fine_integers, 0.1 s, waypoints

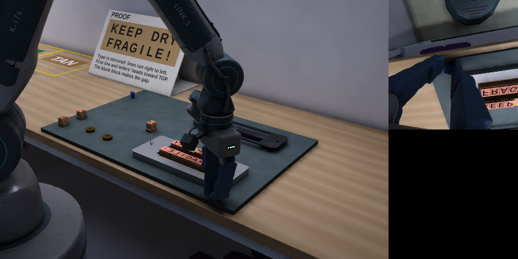R 368 -233 35, -1 1 -100, 40 92 1, 19. Base. Camera -260 -699 523, 70 58 -41, 64 -77 1
36753,-23254,3486,-6447,-30655,-111,1890,0,0,0

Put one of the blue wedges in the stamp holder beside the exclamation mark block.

36712,-23340,3100,-6467,-30677,-97,1890,81,-66,1
